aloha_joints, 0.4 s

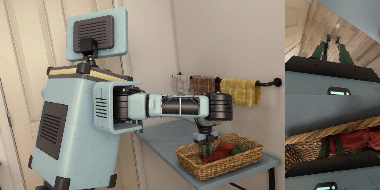R joints 103 53 -103 100 -99 71 -18, 481 -298 824, 0 0 -100, 92 -38 -1, 22. L joints 124 21 -107 123 -88 73 -87, 346 49 942, 1 0 -100, -12 -99 0, 49. Torso joints 444. Base. Camera -435 -911 1352, 65 74 -17, 73 -67 -13
[2.169, 0.366, -1.871, 2.153, -1.535, 1.277, -1.514, 0.45, 1.801, 0.921, -1.802, 1.747, -1.730, 1.240, -0.313, 0.20, 0.444, 0.000, 0.000, 0.000]

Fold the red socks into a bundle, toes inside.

[2.170, 0.366, -1.871, 2.150, -1.534, 1.278, -1.515, 0.45, 1.796, 0.913, -1.801, 1.727, -1.727, 1.238, -0.322, 0.13, 0.443, 0.000, 0.000, 0.000]
